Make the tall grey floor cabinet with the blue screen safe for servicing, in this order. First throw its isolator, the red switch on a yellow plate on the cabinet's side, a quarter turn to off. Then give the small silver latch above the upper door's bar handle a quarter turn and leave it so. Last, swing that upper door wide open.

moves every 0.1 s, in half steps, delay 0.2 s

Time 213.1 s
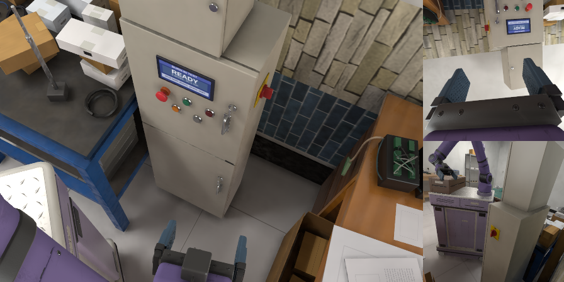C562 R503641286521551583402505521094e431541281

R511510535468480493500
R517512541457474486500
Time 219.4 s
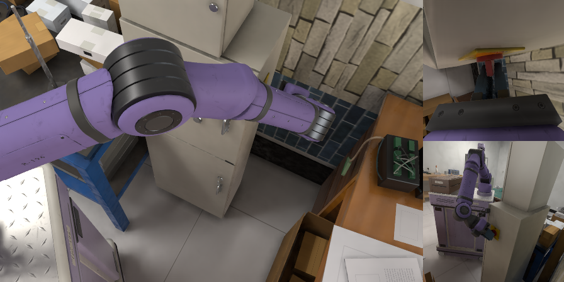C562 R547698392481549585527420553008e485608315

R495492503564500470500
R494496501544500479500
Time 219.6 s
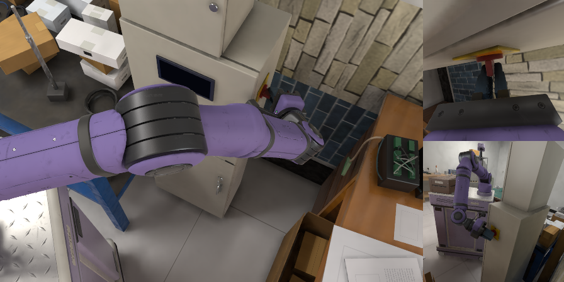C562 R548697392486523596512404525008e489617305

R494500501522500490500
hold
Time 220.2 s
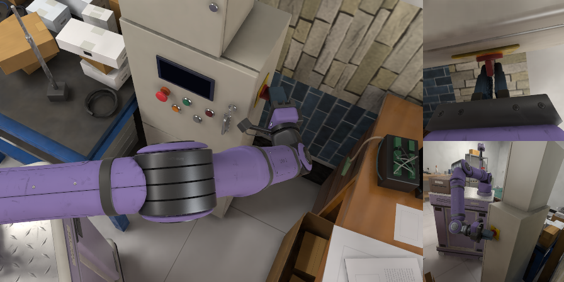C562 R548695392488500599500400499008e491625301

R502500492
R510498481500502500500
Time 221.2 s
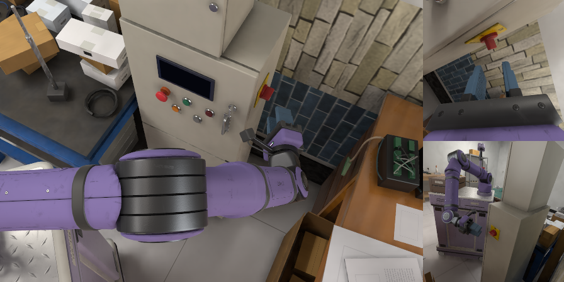C562 R547695371506519598543411514031e486605289

R452488461484540560503
R446488467488542558500
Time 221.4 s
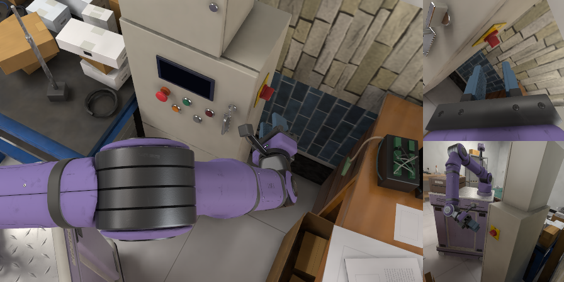C562 R543694366514529595565425513031e482596288

R440486472492544558500
R436488477496546558500
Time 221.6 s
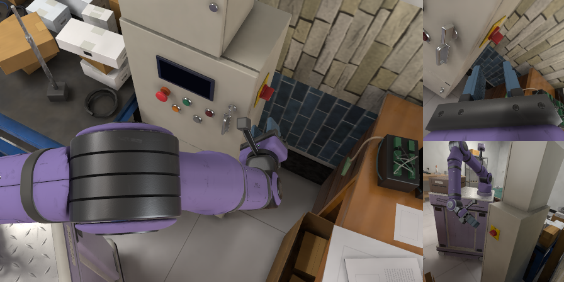C562 R537693363522537590581442504034e478587287

R433488484499546554500e463444496
R433490493502544547500e467452498
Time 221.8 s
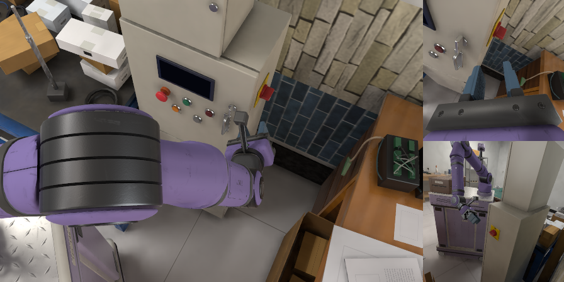C562 R530691360528543585592461489034e474580287

R434494501504540542505
R442498508506532534500
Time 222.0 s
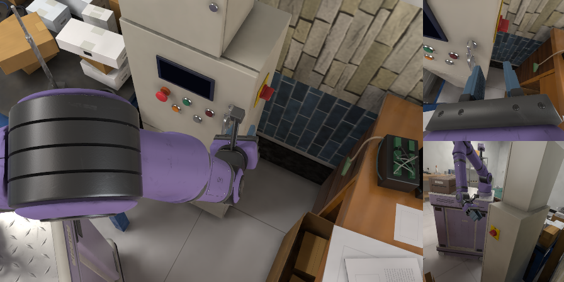C562 R523691359534548581594479473034e470574287

R456500512504522523496
R470502513505512516500
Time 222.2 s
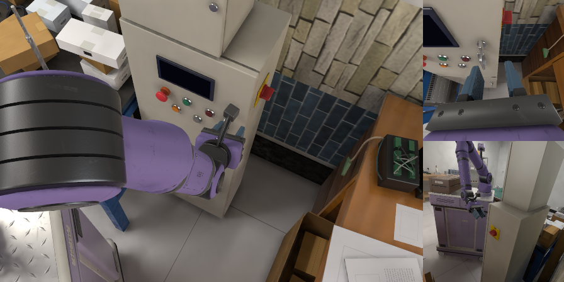C562 R515691361538552576591494459039e468571289

R482500508502506508500
R492498502
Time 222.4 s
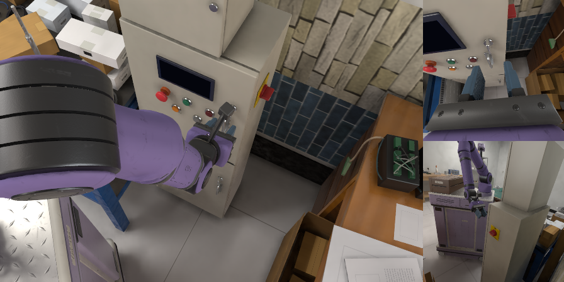C562 R513691362538553576590498456035e467570290

R496498500500500500500
R499498498
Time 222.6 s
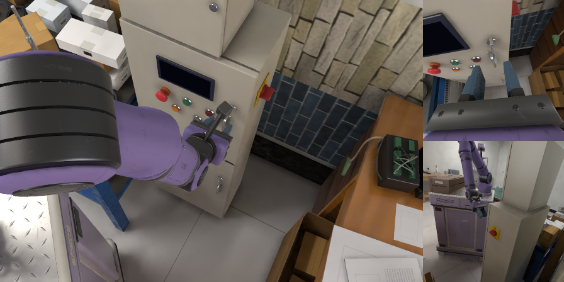C562 R512691362539553575589500455035e467570291

hold
hold
hold
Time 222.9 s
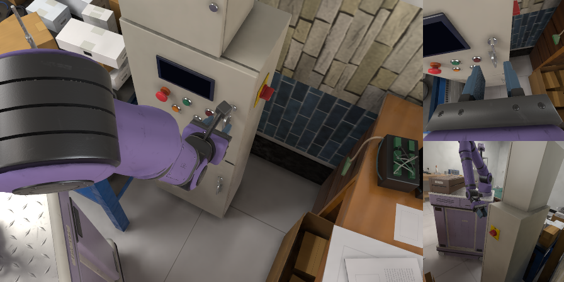C562 R512691362538553576589500455035e467570291

hold
hold
R499496498
R498496497
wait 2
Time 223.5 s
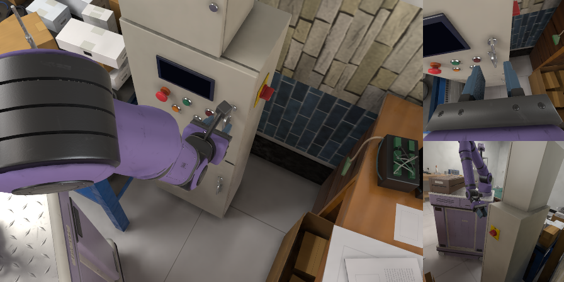C562 R512691362538553576589500455035e467570291

hold
R506502510
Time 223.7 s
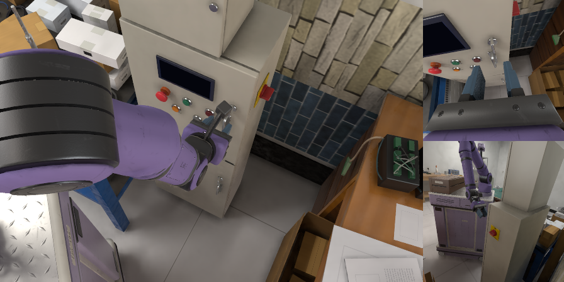C562 R512691362538553576589500455035e467570291

R513510522500500500503
R518518536
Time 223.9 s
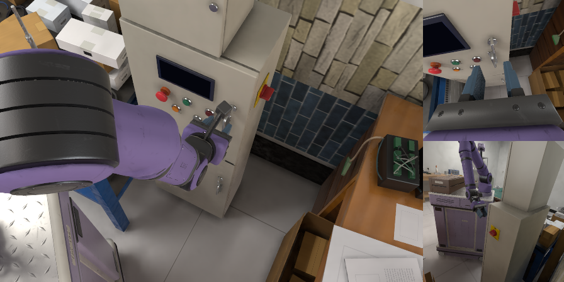C562 R513691363538553575589500455035e467570291

R521522541500500500495
R520522539
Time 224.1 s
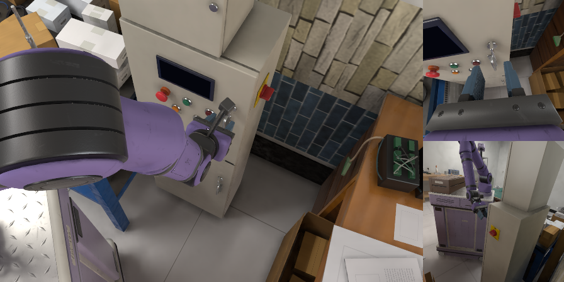C562 R515693367538553576589500455038e469573294

R515518530
R509512520
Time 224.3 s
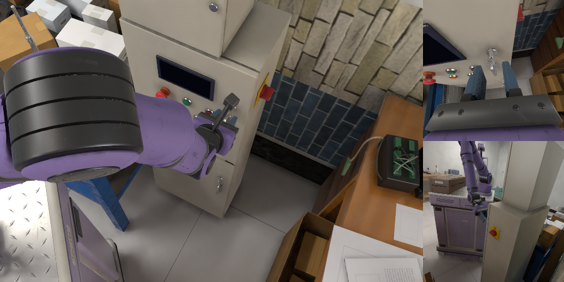C562 R518696372538553576589500455031e472576297

R506506510500500500469
R502502503
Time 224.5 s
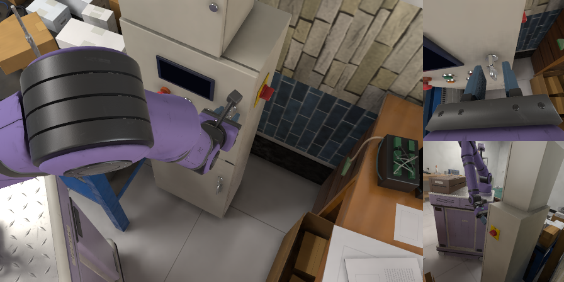C562 R519698374538553576589500455031e473578299

hold
hold
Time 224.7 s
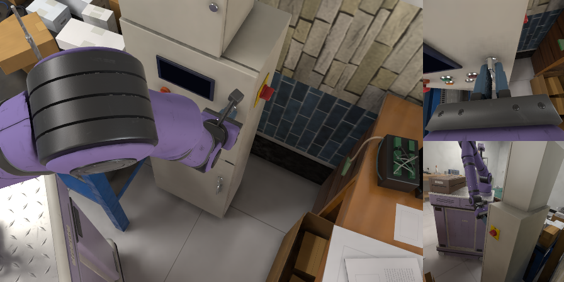C562 R519698375538553575589500455006e473579299

R500498500500500496500
R502498499490500478500
R503498498479500456500
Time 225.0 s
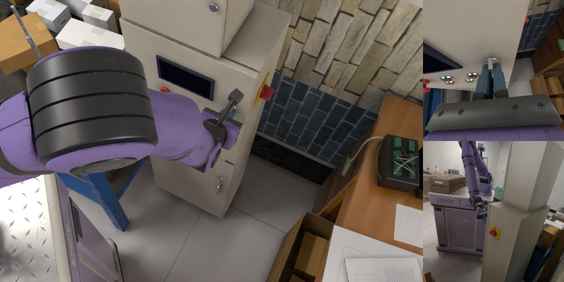C562 R519698375538553575589500455006e473579300

R505496497469500435500
R505496497461498421500e469498626
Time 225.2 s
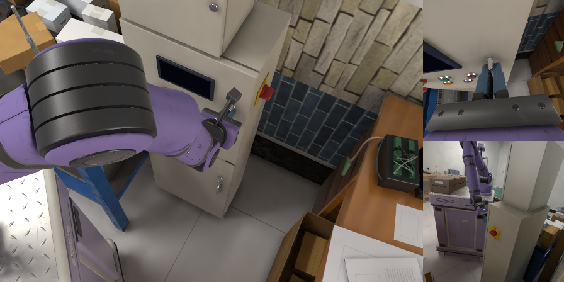C562 R519698375544552573588487455006e471576309

R507494496453498412500e471518630
R507492496451500404500e478538629
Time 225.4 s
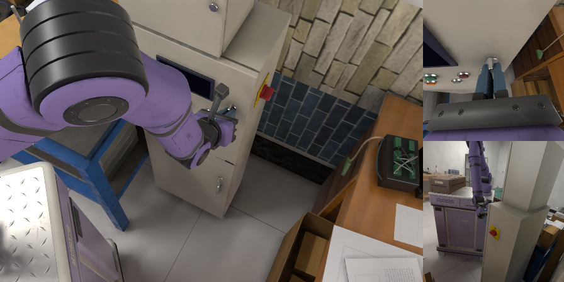C562 R520698375558548566582460458006e468576322

R507492496452500405500e485556617
R505490497453500412500e491566600
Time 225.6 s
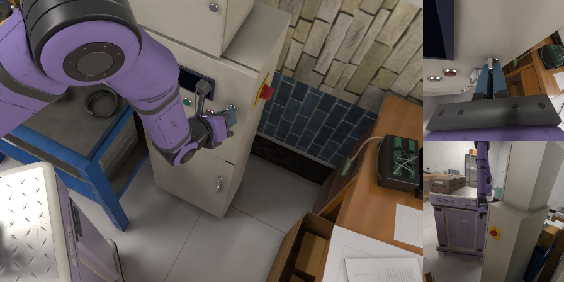C562 R521698374572536559562428468006e465580336

R503492498461500428500
R503494498471500445500
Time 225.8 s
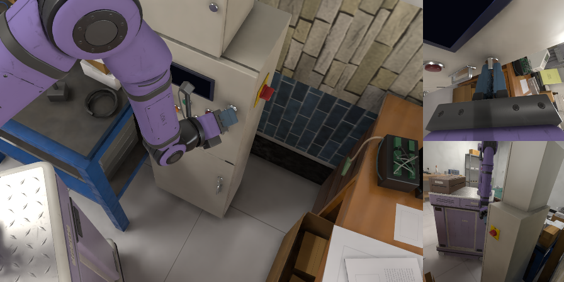C562 R521697374582519554533407482006e464587347

R502496499481500467500
hold
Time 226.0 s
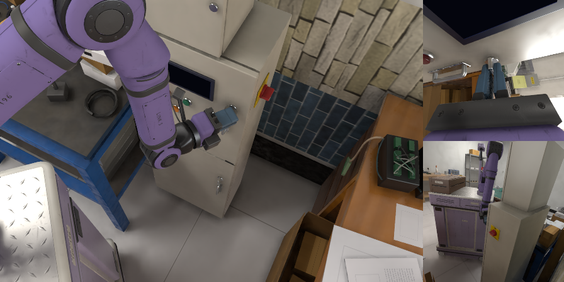C562 R521696374585505552509401495006e464592353

hold
R501498497499502498514
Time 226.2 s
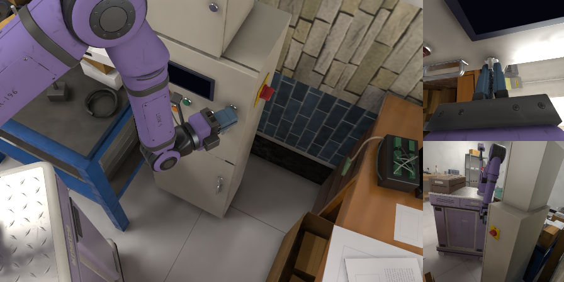C562 R521696374585499552500400500006e464594355

R497498495
R490498487497500499500
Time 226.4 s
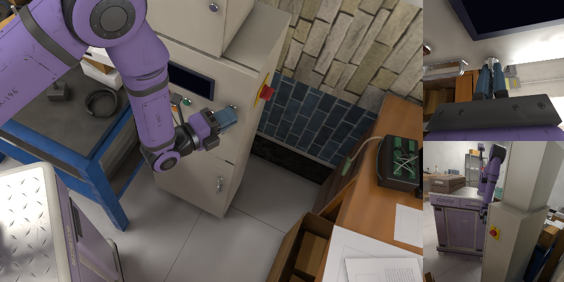C562 R521696374585499552500400500009e464594355

R483500475499500503500
R474508464508500518500
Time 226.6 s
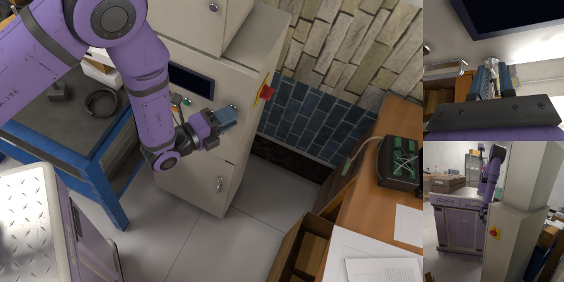C562 R521696373586499551499400500020e464594355

R470518460516502535500e514476457
R475522466523504551500
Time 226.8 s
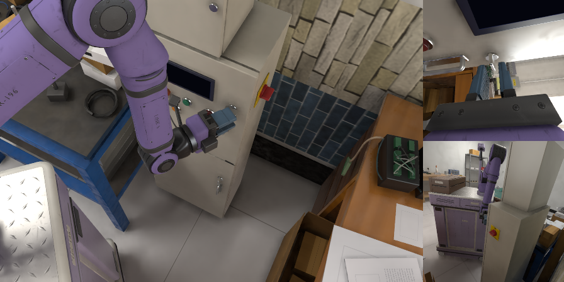C562 R519697371586501552502400499020e464593353

R482526473527504563503
R485528483530504568500
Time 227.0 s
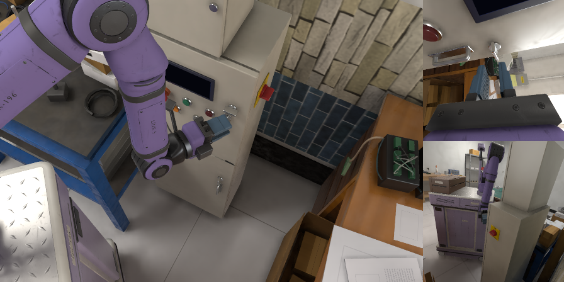C562 R516699367585511551517402492020e466589347

R488530491530504568504
R491528496530504571500e516470419
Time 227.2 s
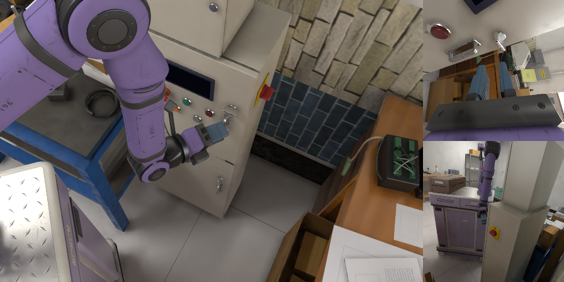C562 R514702364582526552540410481023e467585340

R492528502530504571503e519480413
R494528506530504568500
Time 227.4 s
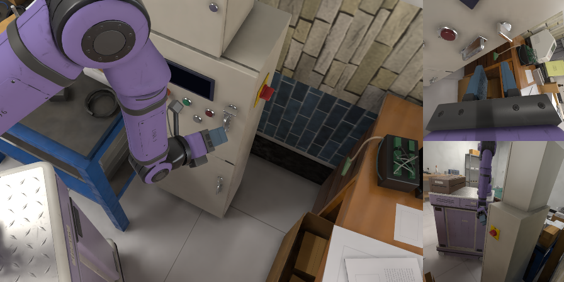C562 R513707364571543556566432468027e469582332

R498530513529502566500
R504528519526502561500
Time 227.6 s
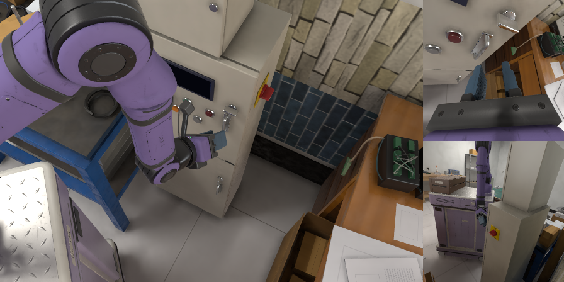C562 R512710365560553560580455460030e471581323

R507528524522502554500
R512526532517500537500
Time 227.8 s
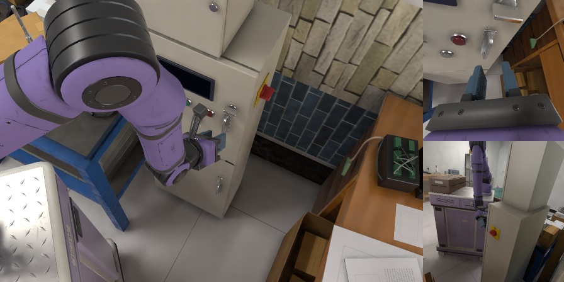C562 R513713367547559565587479456030e475583313

R517524537510500522504
R514514531
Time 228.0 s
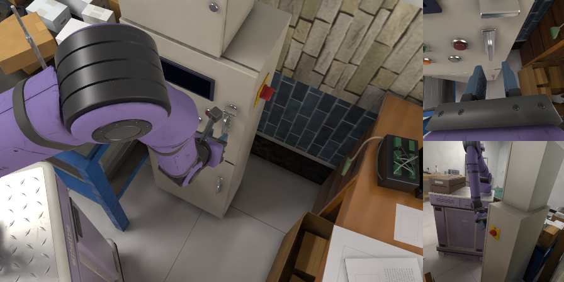C562 R514716369540561568589493455030e478588307

R509506520502500503466
R503502510
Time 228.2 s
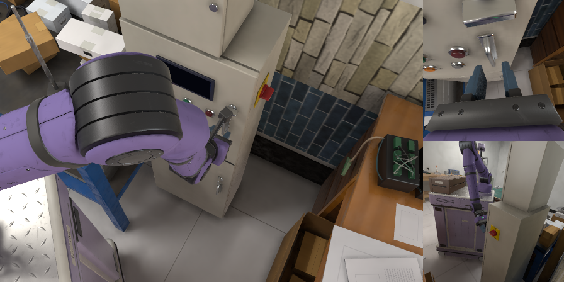C562 R516718373536562570589499455034e480591307

R501500502
hold
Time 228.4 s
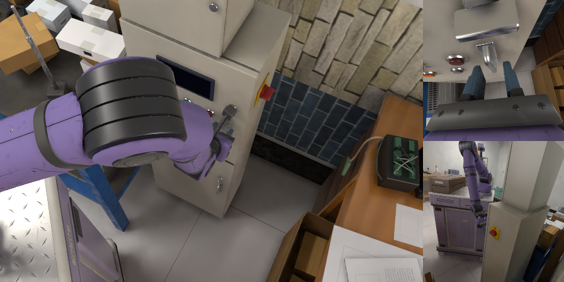C562 R517719375536562570589500455024e480592307

hold
hold
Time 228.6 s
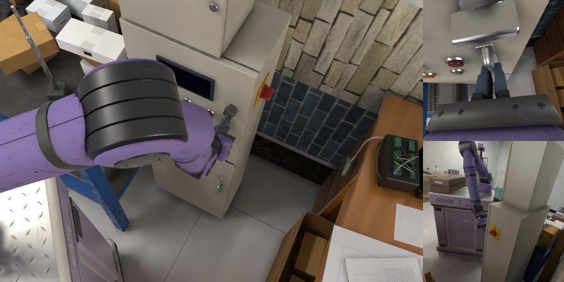C562 R517719375536562570589500455008e480592307

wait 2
R497498495500502500500
R493498488500506500500
R483498475500510500500
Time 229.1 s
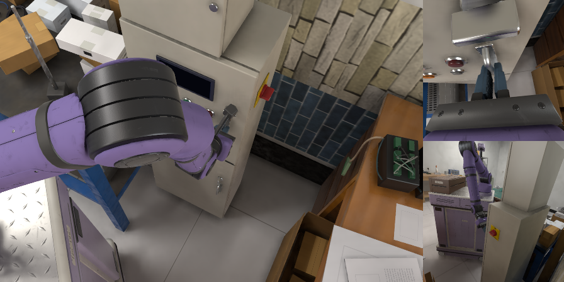C562 R516719375536562570589500454008e480592307

R473498462500516500500
R462496450500524500500
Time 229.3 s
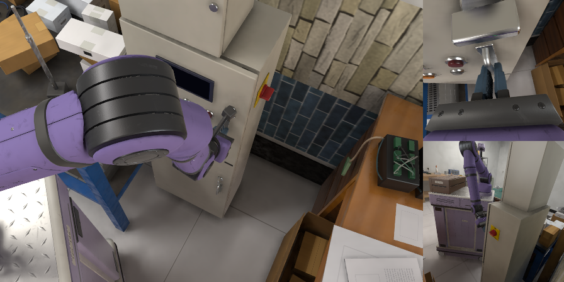C562 R514719372540562568586500449008e479591308

R454496445500528500500
R446496443500528500500
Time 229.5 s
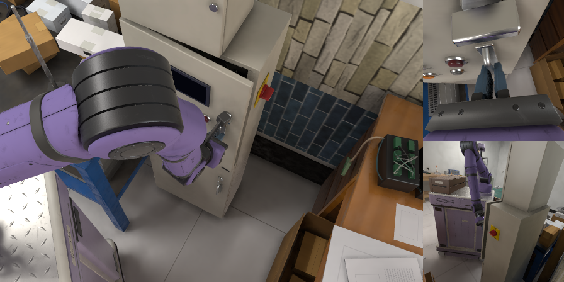C562 R511719368545561565582500443008e478589310

R442496444500530500500
R440496449500530500500
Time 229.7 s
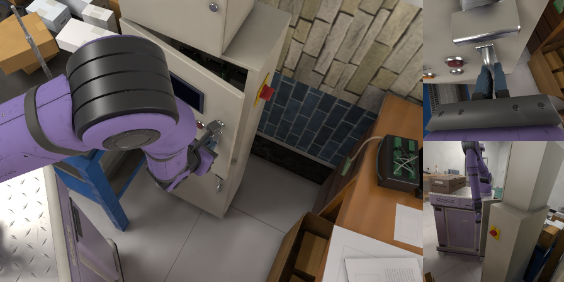C562 R505719361552561559575500434008e477587311

R442496455500528500500
R445496460500524500500
